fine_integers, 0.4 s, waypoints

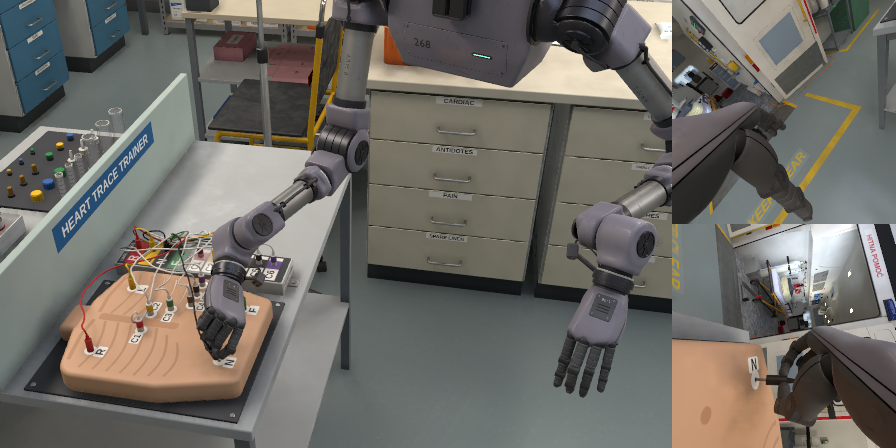R 612 -189 87, 67 -16 -73, 46 85 24, 1, tips 14 33 109, 22 54 110, 5 45 63, -12 43 56, -28 40 51. L 328 383 140, 0 0 -100, -100 0 0, 96, tips 15 12 123, 26 -105 124, 5 -106 125, -16 -106 122, -40 -102 103. Base. Camera 1319 561 1044, -69 -46 -56, -55 83 -1
61248,-18925,8663,6964,22863,612,121,1420,3347,10863,2151,5431,10966,500,4505,6281,-1181,4324,5584,-2770,3997,5106,32842,38285,14033,-22214,22213,2,9600,1502,1198,12309,2592,-10543,12444,500,-10620,12530,-1612,-10633,12169,-3972,-10203,10318,0,0,0

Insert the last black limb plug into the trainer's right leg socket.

60504,-18672,8434,6964,22870,614,0,1598,4079,10567,2149,4751,10584,500,4513,6282,-1165,4265,5556,-2749,4005,5100,32865,38290,14043,-22210,22213,2,9600,1500,1194,12310,2592,-10540,12445,500,-10616,12531,-1611,-10632,12168,-3972,-10201,10319,-9,-7,3
